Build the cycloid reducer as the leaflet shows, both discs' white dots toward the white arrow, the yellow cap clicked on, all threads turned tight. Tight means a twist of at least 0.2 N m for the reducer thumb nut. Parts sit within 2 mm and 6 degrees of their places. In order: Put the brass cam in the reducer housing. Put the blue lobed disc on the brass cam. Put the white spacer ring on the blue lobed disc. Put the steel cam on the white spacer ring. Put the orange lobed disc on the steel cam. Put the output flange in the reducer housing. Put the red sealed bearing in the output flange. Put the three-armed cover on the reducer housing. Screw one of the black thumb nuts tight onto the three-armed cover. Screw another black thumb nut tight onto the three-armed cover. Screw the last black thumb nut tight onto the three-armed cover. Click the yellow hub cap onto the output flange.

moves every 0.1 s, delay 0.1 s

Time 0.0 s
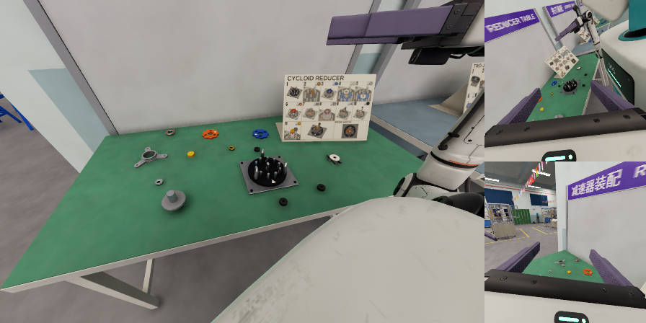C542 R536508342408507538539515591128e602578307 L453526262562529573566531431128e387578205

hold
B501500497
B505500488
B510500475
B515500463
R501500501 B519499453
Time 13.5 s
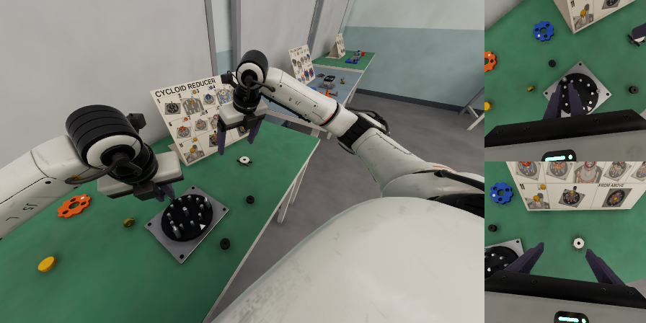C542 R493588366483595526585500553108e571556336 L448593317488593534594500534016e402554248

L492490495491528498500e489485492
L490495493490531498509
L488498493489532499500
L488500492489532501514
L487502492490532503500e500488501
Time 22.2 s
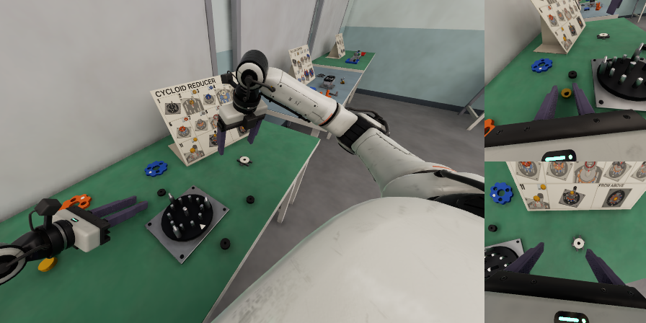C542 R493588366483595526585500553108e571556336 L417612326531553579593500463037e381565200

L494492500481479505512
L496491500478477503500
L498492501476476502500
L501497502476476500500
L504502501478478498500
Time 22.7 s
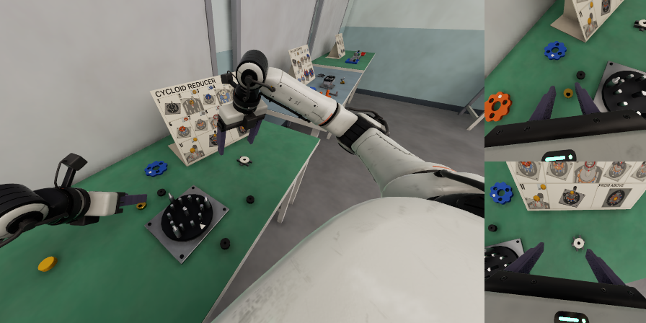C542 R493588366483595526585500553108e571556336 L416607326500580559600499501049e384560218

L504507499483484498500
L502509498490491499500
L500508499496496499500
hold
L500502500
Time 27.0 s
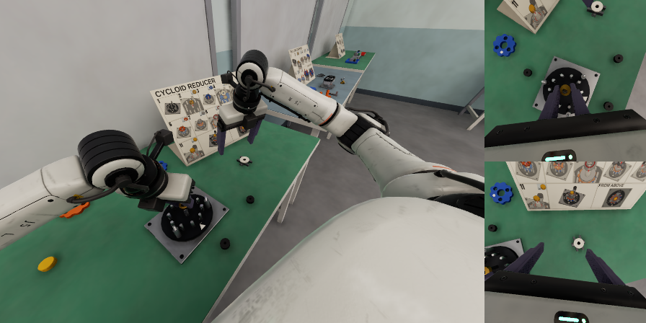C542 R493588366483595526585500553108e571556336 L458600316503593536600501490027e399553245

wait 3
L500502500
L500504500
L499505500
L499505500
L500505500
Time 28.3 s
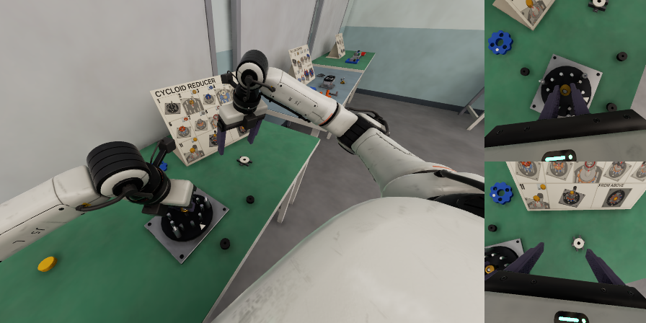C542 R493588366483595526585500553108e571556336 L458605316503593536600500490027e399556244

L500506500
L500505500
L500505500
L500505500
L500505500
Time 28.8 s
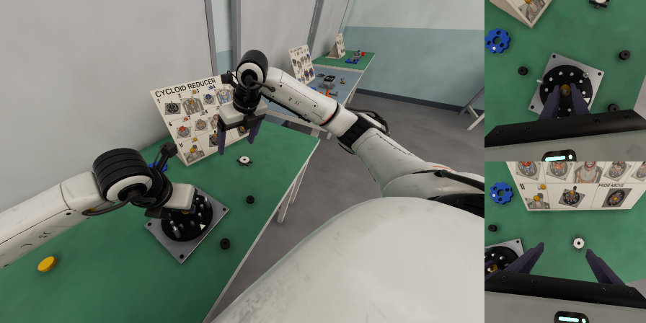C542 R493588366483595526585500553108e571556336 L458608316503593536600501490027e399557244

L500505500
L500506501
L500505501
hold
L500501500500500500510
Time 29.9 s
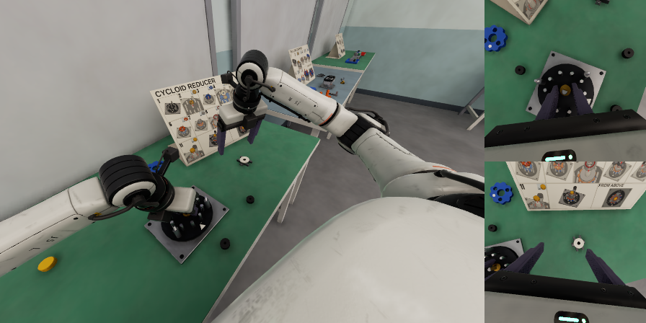C542 R493588366483595526585500553108e571556336 L458611316503593536600501490035e400559244

hold
R497490497e499492502 L500488500
R494480492500499500500e497484504 L499476500
R490477483501498500500e495479505 L498472498500501500500
R485481473501498501500e492477505 L496476494499503500500
R480484463501498501500e489477505 L490481488498504500500
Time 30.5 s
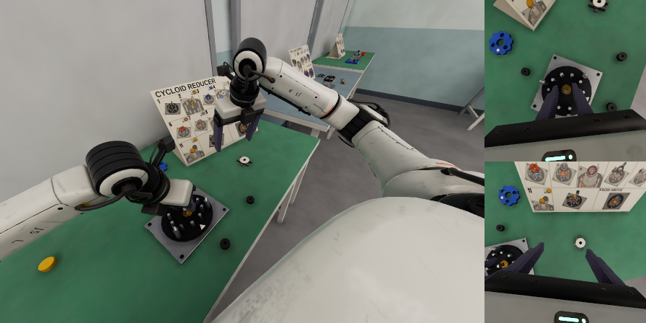C542 R490582362483595526584500555108e569550337 L458603316503593536599501490035e399555244

R477487457501498501500e485476505 L482485480497505500503
R474490455501497501500e478475505 L475489472496508500500
R471493455501497501500e472477503 L470492466495509501506
R467497457501497501500e467478503 L467495463494510501500
R464499462501497501500e461483501 L466497461494511501508
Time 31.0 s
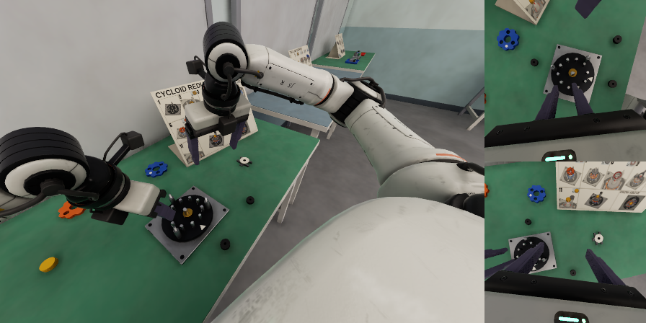C542 R477576339480594528581500558108e559538340 L447596304507595530597500478035e389551234

R461501471500497501500 L465498460494511502500
R459504481500497501500 L465500460494510502503
R459507494501498501500 L465501461494510502500
R458509504501498501500 L464502460494510503503
R457512515501497502500 L464504460495511503500
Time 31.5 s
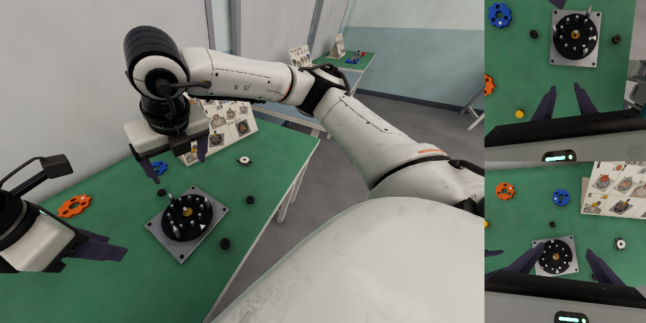C542 R456577326478593529579500562108e537532338 L428594282509598519591500459046e379549211

R456514525501497502500 L464505460495511503500
R459515533501497502500 L465506461495510503500
R462516537502497502500 L465508461494510503500
R466518539502497502500 L464510461495510503500
R468520540502496502500 L465512462495510503500
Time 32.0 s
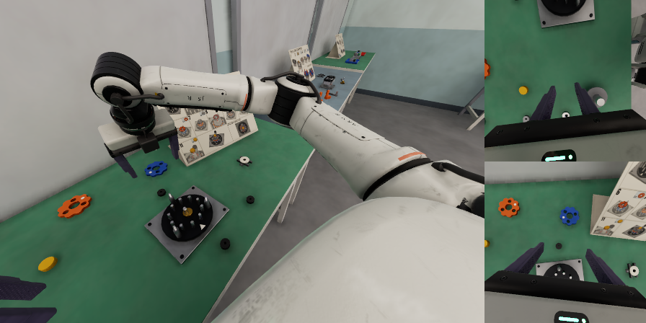C542 R433584340475592529576500565108e523536335 L409597260506599509581500441049e376548187

R469521541502497503500 L467514464495510504500
R471523541502497503500 L470517468496510504500
R474527538502497502500 L477519475497507503500
R477530533502497502500 L483519482498505502500
R483531524502498502500 L490515490
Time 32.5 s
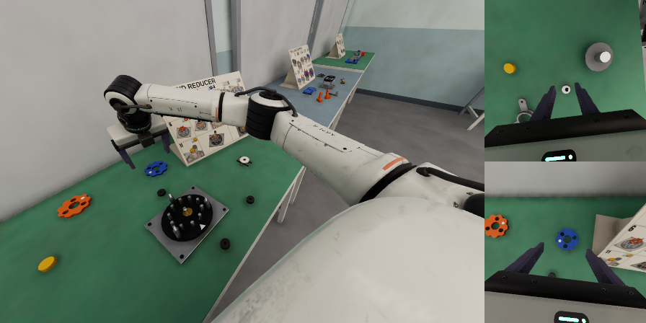C542 R417596360471591530572500570108e510542329 L392606242501600501569500428049e380546167

R490528515 L496510496
R495520508 L499506499
R498513504 L500504500
R500508502
R500504501
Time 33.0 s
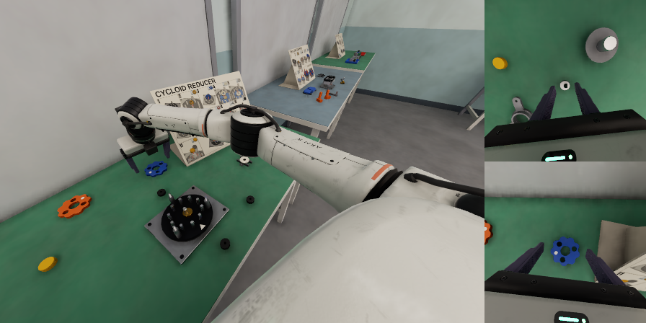C542 R411609367469590530570500571108e503548324 L389611239500600500568500426049e381547164

hold
R500501500 L500500500
hold
hold
hold
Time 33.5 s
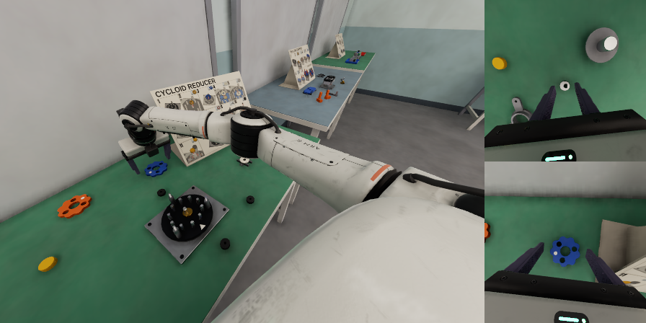C542 R411610368469590531570500571108e503548324 L389611239500600500568500426049e381547164

R501507501
R502513501
R501513501
R500509500
R500505499
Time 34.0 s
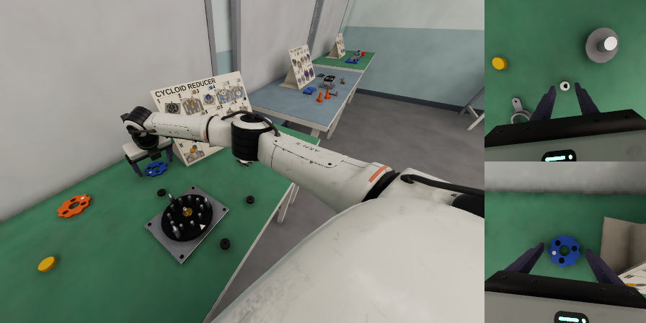C542 R412615368469590531570500571108e504550323 L389611239500600500568500426049e381547164

R500502500
hold
R500500500500499500466
hold
hold
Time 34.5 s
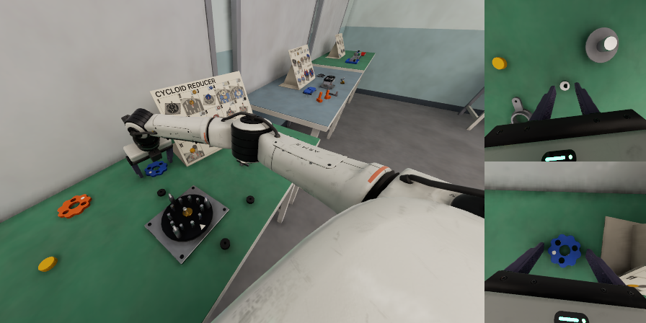C542 R412616368469590531570500572108e504551323 L389611239500600500568500426049e381547164

hold
hold
R500500500
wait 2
R500491499500499500500
R501480498500496500500
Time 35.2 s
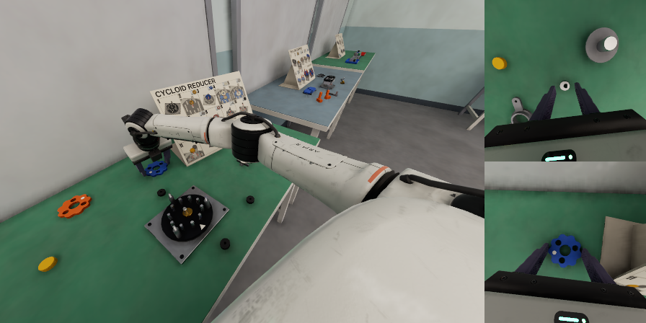C542 R412616368469590530570500572084e504551324 L389611239500600500568500426049e381547164

R504471494500490500500
R509468488500484500500
R516468480500479500500
R523470472500476500500
R528475466499475500500
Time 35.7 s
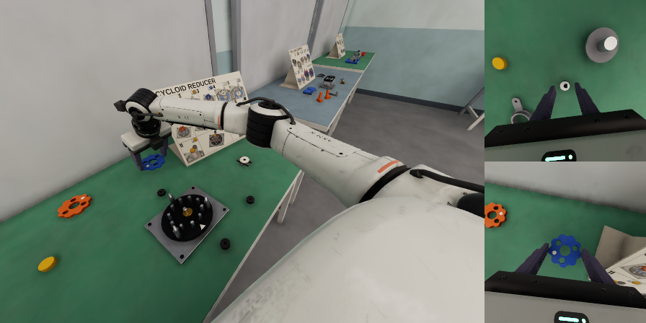C542 R415601362462590523552499586084e514546331 L389611239500600500568500426049e381547164

R531480463499474500500
R533485462499473499500
R534489461499473499500
R534493459499473499500
R535497459499473499500
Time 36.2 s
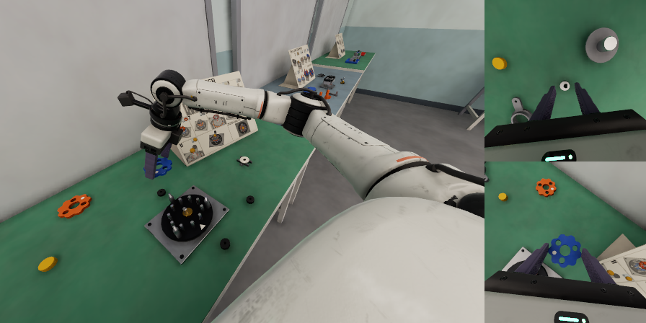C542 R432591343456590503505499600084e536545339 L389611239500600500568500426049e381547164

R536501459499473499500
R536504460499474500500
R532509464499476500500
R528513470499479499500
R520518478499484499500
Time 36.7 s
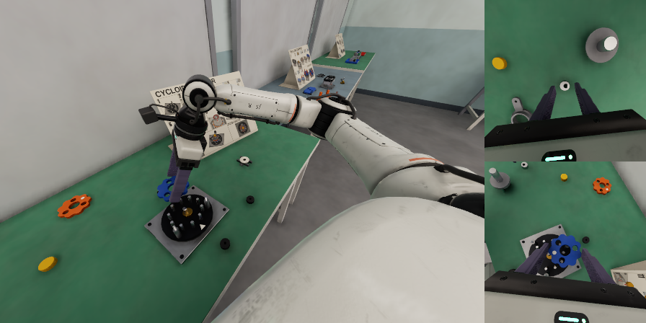C542 R451592322459590483458499591084e552548340 L389611239500600500568500426049e381547164

R513519485499490500500e510505499
R507517493e505504499
R502511498500499500500
R500507500
R500504500
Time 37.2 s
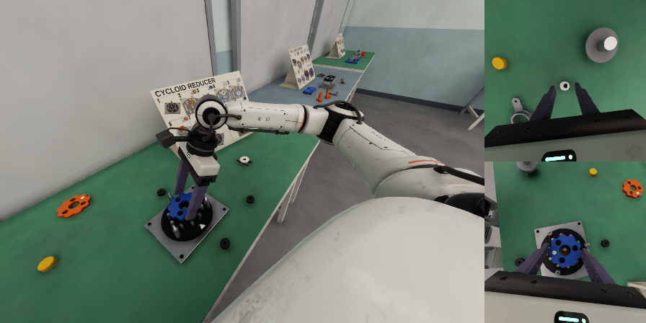C542 R458600315463590475444500583084e556551339 L389611239500600500568500426049e381547164

hold
R500500500
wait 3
R500500500
R500502501500499500500
R500504501
R501505500
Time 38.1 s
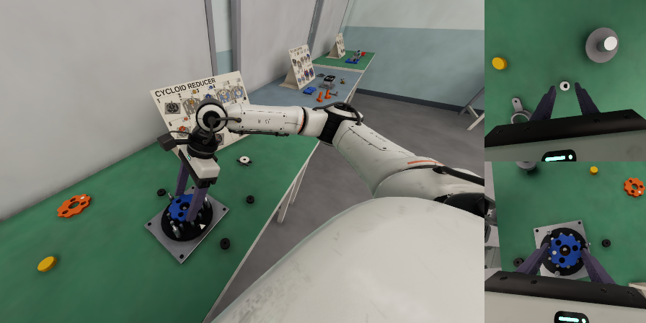C542 R458602315464590475443499582084e556552339 L389611239500600500568500426049e381547164

R500505500
R500505500
R500504500
R500503500
R500502500500500500510
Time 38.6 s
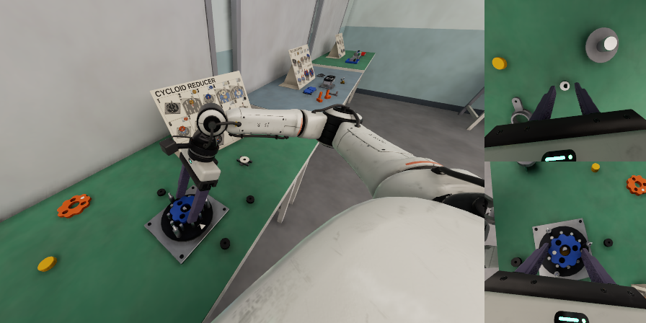C542 R458605315464590475443500582084e557553339 L389611239500600500568500426049e381547164

R500500500500500500508
hold
hold
hold
hold
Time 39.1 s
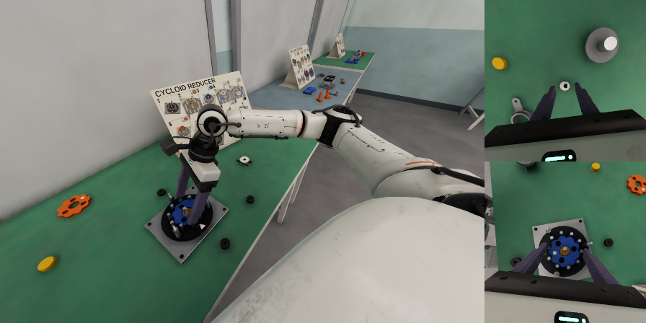C542 R458605315464590475443500582092e557553339 L389611239500600500568500426049e381547164

hold
hold
R500489500500501500500
R501479501500502500500
R504478507500506499500
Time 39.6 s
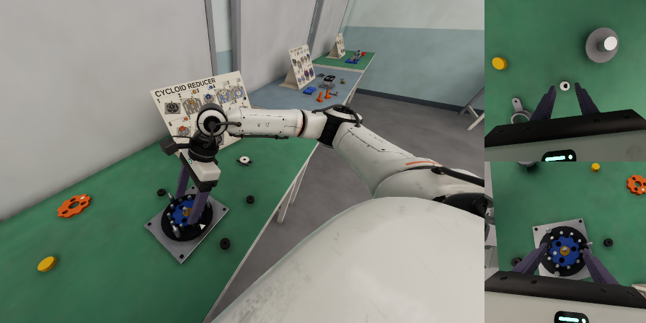C542 R458603315464590475443500582092e557553339 L389611239500600500568500426049e381547164

R509483515501510499495
R515487525501514499500
R520490533500519499487
R524494539500523498500
R527497544500525498493
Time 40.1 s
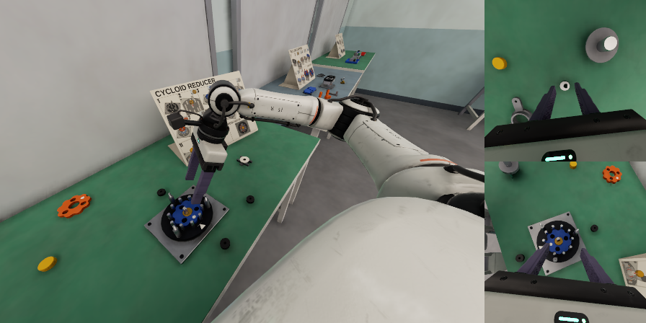C542 R464594325460591485463500593079e564548338 L389611239500600500568500426049e381547164

R529500546501526498500
R530502546501527498492
R530504546500527498500
R530506546500526498500e518495493
R530508546500526498500e514496494
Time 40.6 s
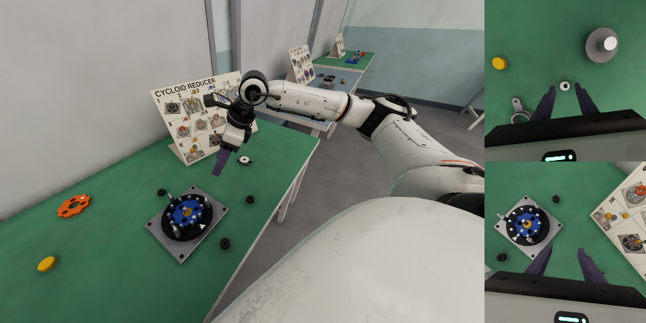C542 R480594350461592505513500599064e579546334 L389611239500600500568500426049e381547164

R530510545500526498500e511498495
R528514542499526498500
R526517538499524498497
R521520530500519498500
R515519521501514499500
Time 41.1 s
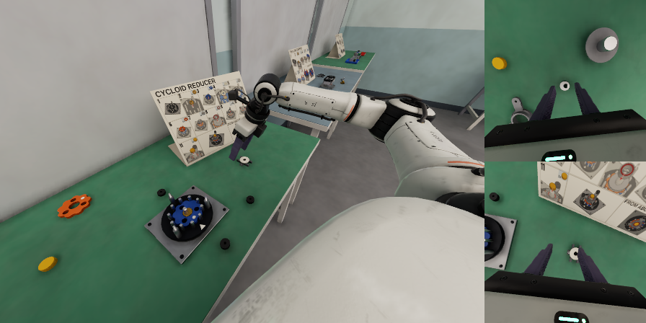C542 R497602376472594521560501580064e585546332 L389611239500600500568500426049e381547164

R508516511500508499500
R503511505500503500500
R500507501
R501504500
hold
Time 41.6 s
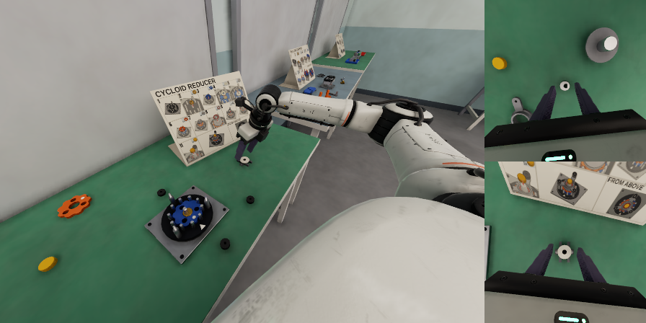C542 R500609380474594524568500573061e585548332 L389611239500600500568500426049e381547164

hold
hold
R500507500
R500513500
R500513500
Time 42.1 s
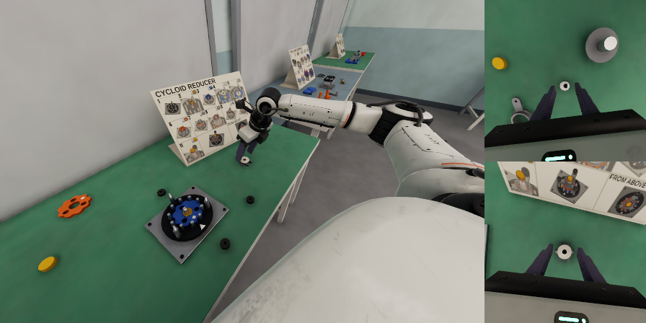C542 R500611380474594524568500573061e585548332 L389611239500600500568500426049e381547164

R500510500
hold
hold
R500500500500499500467
hold
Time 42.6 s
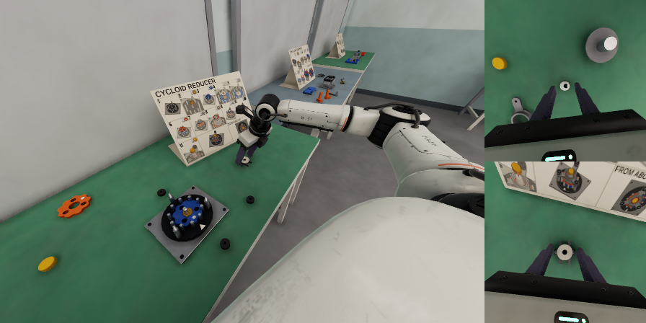C542 R500615380474594524568500573061e585549331 L389611239500600500568500426049e381547164

hold
hold
hold
hold
hold
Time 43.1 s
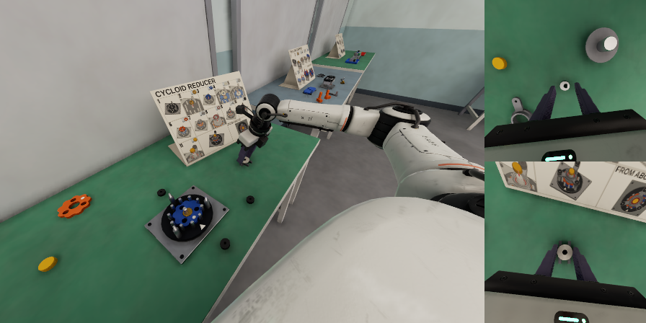C542 R500615380474594523567500574039e585549331 L389611239500600500568500426049e381547164

hold
R499490499
R498479497
R494473491
R488472482500499499500
R480473472500498500500
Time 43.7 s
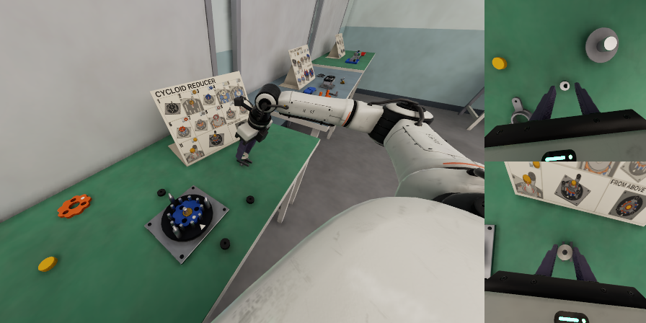C542 R498606377474594524567500574039e585548332 L389611239500600500568500426049e381547164

R475477464500498500500
R472481459500497500500e482494508
R471485458e478492509
R470489457499498500500e475497509
R470492456499497500500e471500509
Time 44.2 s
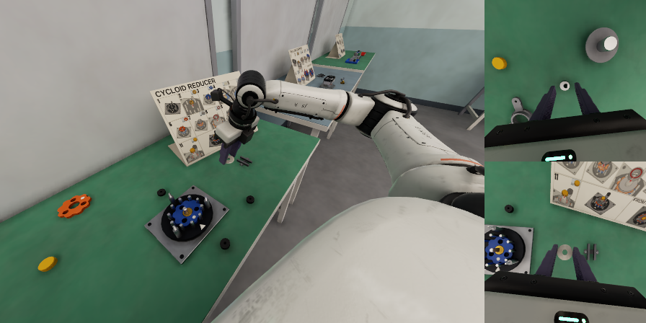C542 R484595356473594523564499576039e577544335 L389611239500600500568500426049e381547164

R470495455e468498509
R469497455500498500500 Le500501501
R469498456500497500500
R470501456
R472505459499498500500
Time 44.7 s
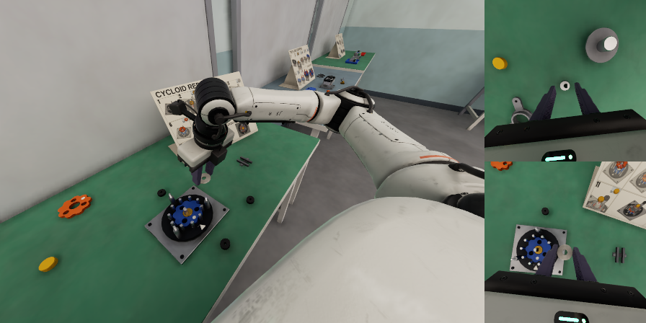C542 R467593332472594522561499579039e558543340 L389612239500600500568500426049e381547164

R475508464499498500500
R481512472500498500500
R486514480
R493513489
R498512497
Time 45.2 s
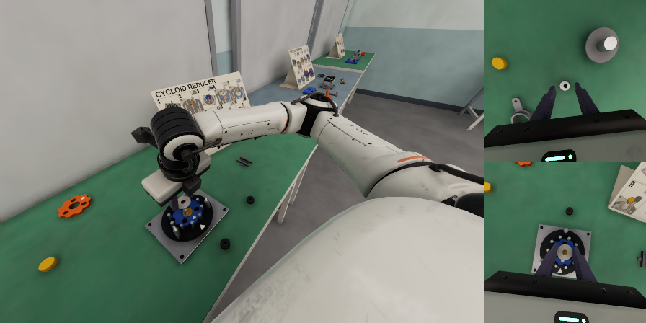C542 R456599316472594521559499581039e540546339 L389612239500600500568500426049e381547164

R500508500
R500504500
R500501500
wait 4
R500501500
R501503500
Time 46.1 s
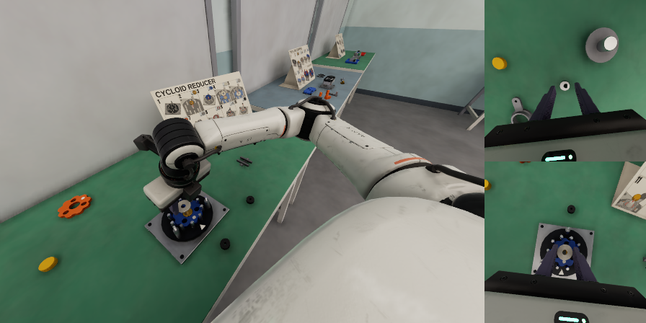C542 R456601315472594521559499581039e539548339 L389612239500600500568500426049e381547164

R502505500
R501505500
R500505500
R500505500
R500505500
